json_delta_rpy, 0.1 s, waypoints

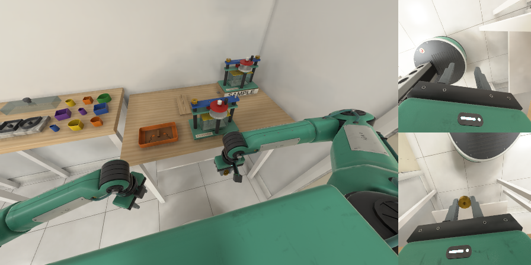R 360 -199 765, 0 0 -100, -2 100 0, 29. L 336 173 764, -2 -1 -100, 89 -45 -1, 50. Base. Camera 130 -19 1338, 64 -16 -75, -24 -97 0

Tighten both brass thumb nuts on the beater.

{"right": {"position": {"x": 0.0, "y": 0.0, "z": 20.0}, "rotation": {"roll": 0.1, "pitch": 0.1, "yaw": -0.9}, "grip": 0.00}, "left": {"position": {"x": 0.0, "y": 0.0, "z": 20.0}}, "base": {"forward": 0.0, "left": -0.1, "turn_left": 0.0}}
